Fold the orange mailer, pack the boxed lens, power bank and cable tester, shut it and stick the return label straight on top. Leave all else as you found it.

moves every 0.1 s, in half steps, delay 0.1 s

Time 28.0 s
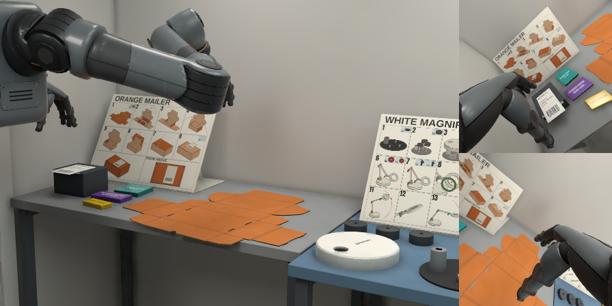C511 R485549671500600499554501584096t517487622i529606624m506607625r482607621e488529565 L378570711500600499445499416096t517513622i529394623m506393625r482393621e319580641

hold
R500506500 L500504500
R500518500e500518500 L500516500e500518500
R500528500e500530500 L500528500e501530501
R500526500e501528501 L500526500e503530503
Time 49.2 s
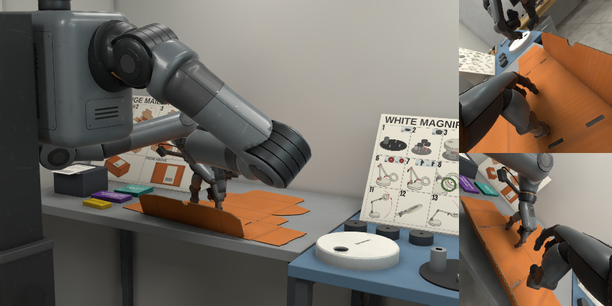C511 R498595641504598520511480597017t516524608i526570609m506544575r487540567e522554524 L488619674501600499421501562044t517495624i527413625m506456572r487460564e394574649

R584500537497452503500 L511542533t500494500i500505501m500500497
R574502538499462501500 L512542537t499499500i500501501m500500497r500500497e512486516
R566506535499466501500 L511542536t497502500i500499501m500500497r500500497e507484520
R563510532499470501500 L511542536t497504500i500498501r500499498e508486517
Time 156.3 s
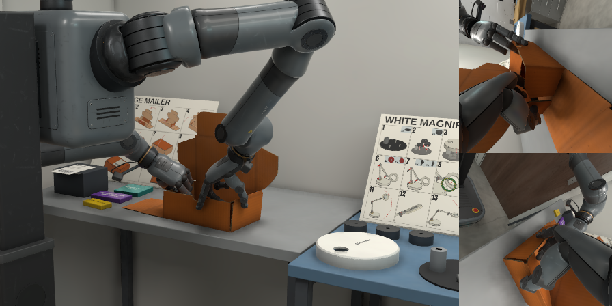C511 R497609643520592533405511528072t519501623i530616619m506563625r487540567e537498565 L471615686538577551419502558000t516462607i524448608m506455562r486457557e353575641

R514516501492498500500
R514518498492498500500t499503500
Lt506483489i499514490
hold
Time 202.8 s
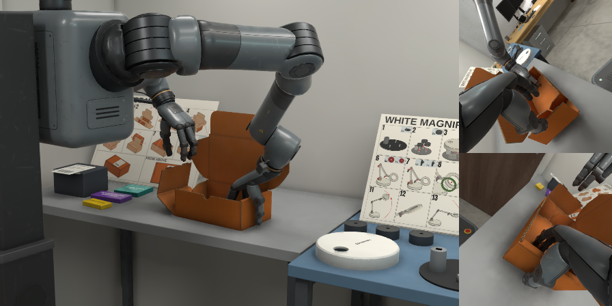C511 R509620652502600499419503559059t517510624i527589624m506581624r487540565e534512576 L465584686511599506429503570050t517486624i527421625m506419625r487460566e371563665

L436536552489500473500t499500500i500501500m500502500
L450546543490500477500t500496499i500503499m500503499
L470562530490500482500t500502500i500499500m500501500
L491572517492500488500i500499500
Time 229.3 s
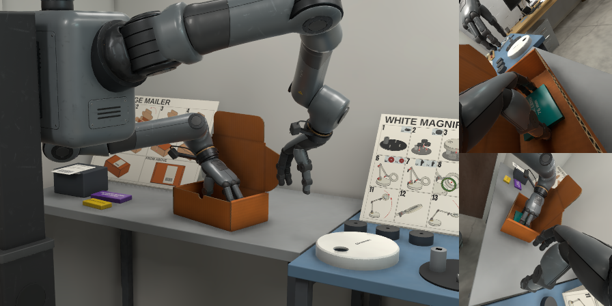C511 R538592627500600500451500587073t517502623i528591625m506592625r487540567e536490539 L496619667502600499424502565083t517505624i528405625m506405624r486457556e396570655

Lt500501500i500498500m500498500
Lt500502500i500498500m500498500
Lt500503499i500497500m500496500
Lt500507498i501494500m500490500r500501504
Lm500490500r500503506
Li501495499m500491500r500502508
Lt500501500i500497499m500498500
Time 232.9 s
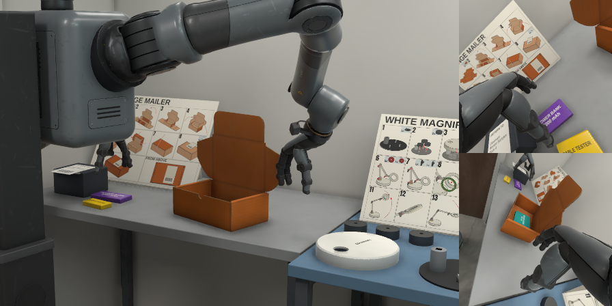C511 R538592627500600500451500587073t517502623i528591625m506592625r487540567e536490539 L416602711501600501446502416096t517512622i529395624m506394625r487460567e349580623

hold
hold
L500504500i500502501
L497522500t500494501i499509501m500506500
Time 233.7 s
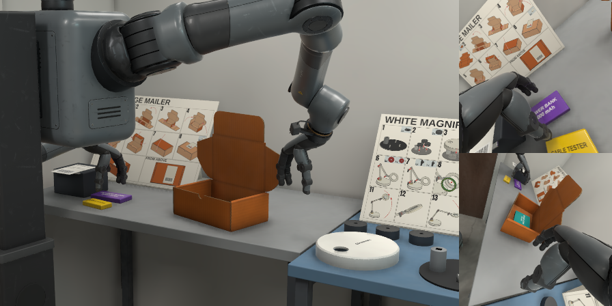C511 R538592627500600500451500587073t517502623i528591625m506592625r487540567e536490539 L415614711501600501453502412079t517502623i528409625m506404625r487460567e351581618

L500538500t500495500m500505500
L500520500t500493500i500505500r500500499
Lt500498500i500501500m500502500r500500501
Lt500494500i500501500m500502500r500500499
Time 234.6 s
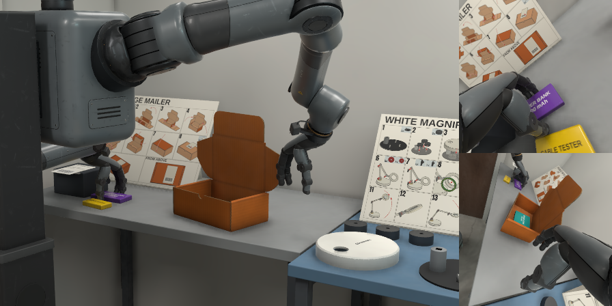C511 R538592627500600500451500587073t517502623i528591625m506592625r487540567e536490539 L414621710501600501453501412063t516494623i527414625m506414625r487460567e351581616

Lt500494500i500505500m500505500
Li500505500m500505500
Lt500494500i500505500m500505500
Lt501499501i500501500m500501500
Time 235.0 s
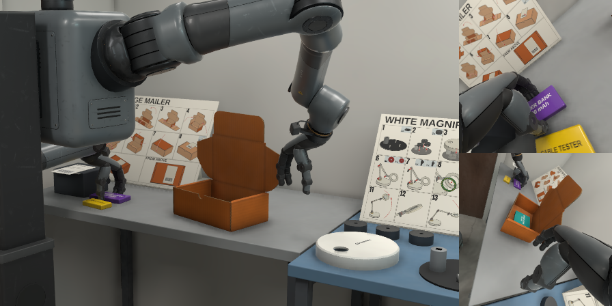C511 R538592627500600500451500587073t517502623i528591625m506592625r487540567e536490539 L414621710501600501453501412054t516491623i527420625m506420625r487460567e351581616

Lt501492500i500502500m500503499r500500499
Lt501484499i500506499m500506498r500500497
L499500501t502479498i499509499m500508498
L499480501m500508498r500500497
L500456500t501479497i499509499m500509498r500500497
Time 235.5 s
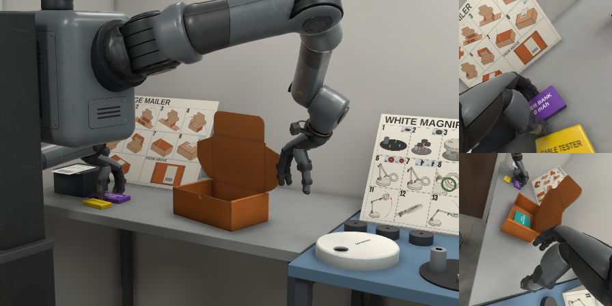C511 R538592627500600500451500587073t517502623i528591625m506592625r487540567e536490539 L414621710501600501453501412051t516489624i526421625m506421624r487460565e351581616

L501440501501502501500i499510499r500500497
L503430500500506500500r500500497
L508416500500524500500m500510498r500500497
L518410500500542500500
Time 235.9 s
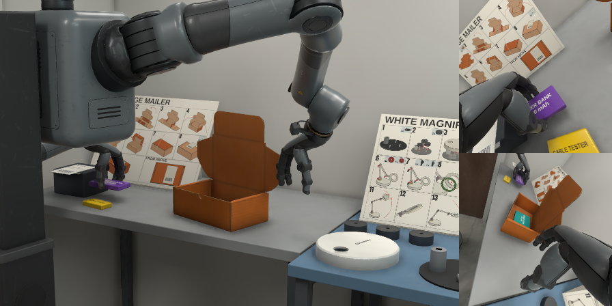C511 R538592627500600500451500587073t517502623i528591625m506592625r487540567e536490539 L415609711501600501452502413050t516488624i526421625m506421624r487460561e350581619

L539436484500552500500r500499497
L563468465499554501500
L580488452499554501500
L592496444500554500500r500499499
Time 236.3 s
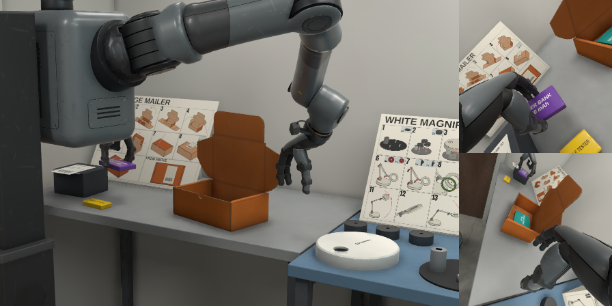C511 R538592628500600500451500587073t517502623i528591625m506592625r487540567e536490539 L423595707501600501424502435050t516488623i526421625m506421624r487459558e347577630

L595500441499554499500
L595500441499554499500
L596502443500554500500
L595504447499552501500e557498545
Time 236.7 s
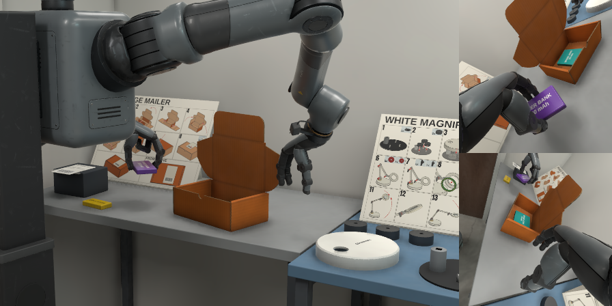C511 R538592627500600500451500587073t517502623i528591625m506592625r487540567e536490539 L444595695501600501404502472050t516488623i526421625m506421624r487458557e352576640

L595506450497552500500e566498546
L596508451499554499500e568492546
L596508451499554499500e577488544
L596508451499552499500
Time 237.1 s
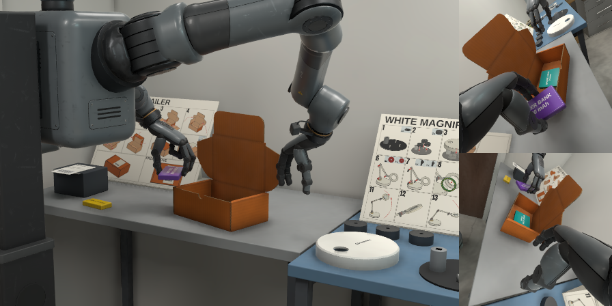C511 R538592627500600500451500587073t517502623i528591625m506592625r487540567e536490539 L466596683501600500401501513050t516488623i526421625m506421624r487458557e366574650

L597508453500552500500
L596506454500552500500
L583506460499544499500
L564504469499534499500
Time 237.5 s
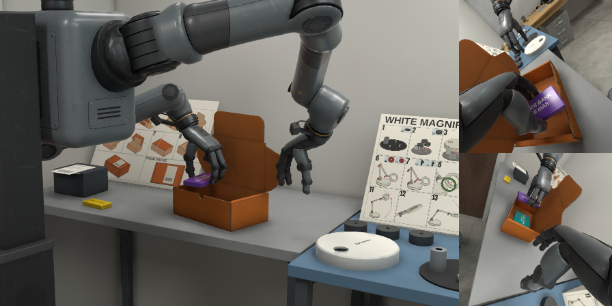C511 R538592627500600500451500587073t517502623i528591625m506592625r487540567e536490539 L487598672501600499415501552050t516488623i526421625m506421625r487458557e386569659

L535500482500518497500
hold
L497498500500500500500
hold
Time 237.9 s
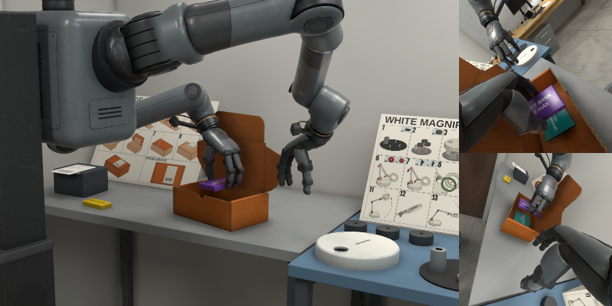C511 R538592627500600500451500587073t517502623i528591625m506592625r487540567e536490539 L497598667502600499424502565050t516488623i526421625m506421625r487458557e396566660

hold
L503518500
L504538502t503480497r500499499
L501556501
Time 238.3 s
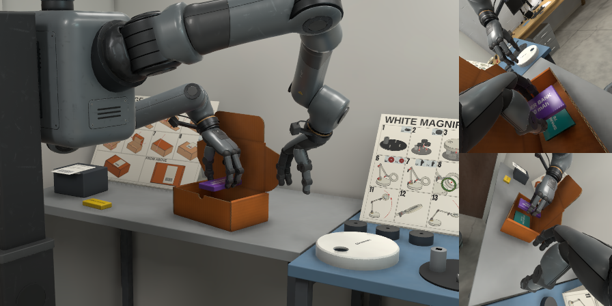C511 R538592627500600500451500587073t517502623i528591625m506592625r487540567e536490539 L497600667501600499424502565050t516488623i526421625m506421625r487458557e396566660

L500562500
L499554499
L500538500
L500526500
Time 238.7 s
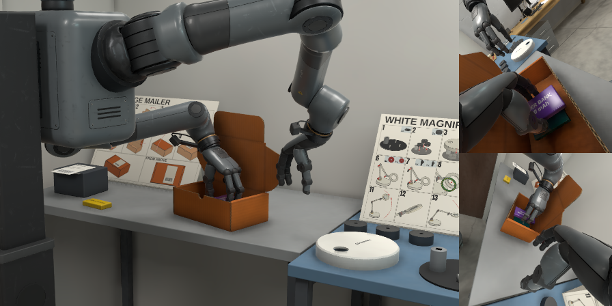C511 R538592628500600500451500587073t517502623i528591625m506592625r487540567e536490539 L497612667501600499424501565050t517488623i526421625m506421625r486457556e396568658

L499518499
hold
L497508500500500500500
hold
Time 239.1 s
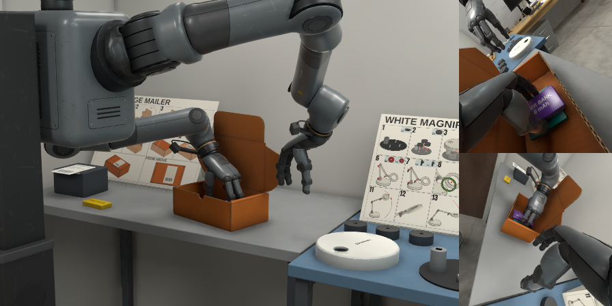C511 R538592627500600500451500587073t517502623i528591625m506592625r487540567e536490539 L497616667502600499424502565051t517489623i526421625m506421624r486457556e396569657

hold
L501500501500500500500
hold
Lt501480497m500509498
hold
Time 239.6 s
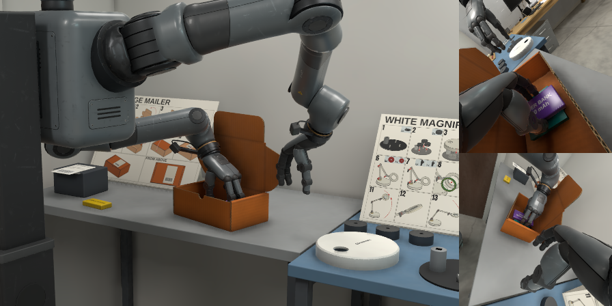C511 R538592627500600500451500587073t517502623i528591625m506592625r487540567e536490539 L497616667502600499424502565051t517488623i526421625m506421624r486457556e396569657

L500500500
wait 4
Lt500490499i500505499m500505499
Lt501500500i500501500m500501500
Lt500501500i500499500m500499500
Lt500501500i500498500m500498500
Lt500501500i500497500m500497500
Lt500502500i500497500m500497500
Lt500508500i501491500m500491500r500501504
Lt500511500i501490500m500490500r500503506
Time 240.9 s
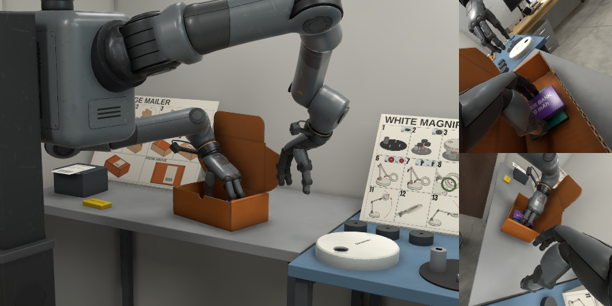C511 R538592627500600500451500587073t517502623i528591625m506592625r487540567e536490539 L497616667502600499424502565058t517492623i527418625m506418625r486457556e396569657

Lt500506500r500502507
Lt500501500i500497500r500501506
L499492499r500500504
L497476500r500500503
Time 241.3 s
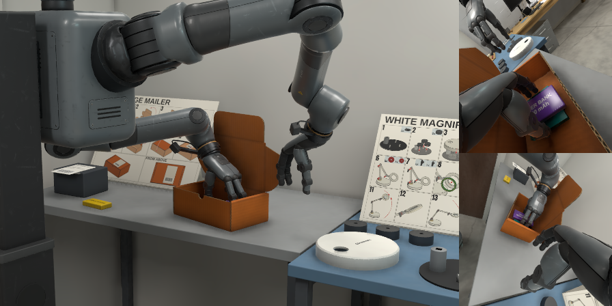C511 R538592627500600500451500587073t517502623i528591625m506592625r487540567e536490539 L497615667502600499424502565074t517499623i528409625m506409625r487460564e396569657

L494454497501500501500t500499500
L491428490500498503500
L478418490500492503500
L459426499503486503500
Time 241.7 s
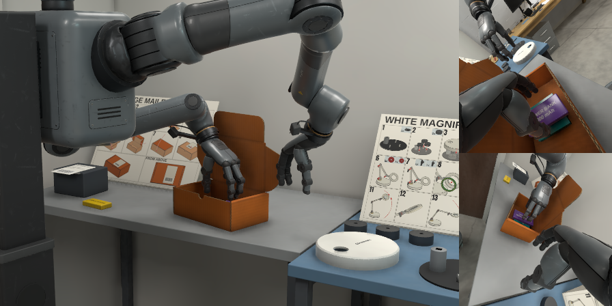C511 R538592627500600500451500587073t517502623i528591625m506592625r487540567e536490539 L496603666501600499423501564073t517498623i528409625m506408625r487460566e395568659

L439450510501474501500
L421476520500458500500
L408496526500448500500
L402500529500446500500e401528452
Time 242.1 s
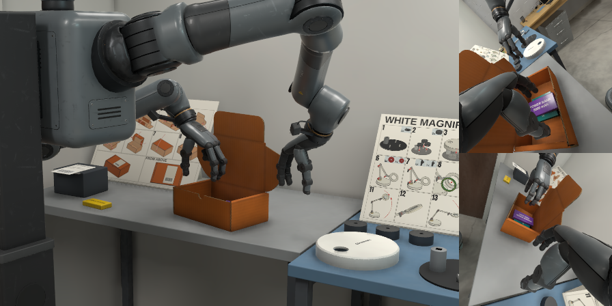C511 R538592627500600500451500587073t517502623i528591625m506592625r487540567e536490539 L481594670500600501410500543073t517498623i528409625m506408624r487460566e381570658

L401502530500448500500e407522444
L405502532500448500500e414514443
L405504532500446500500e418510439
L409506528500448500500e430508434
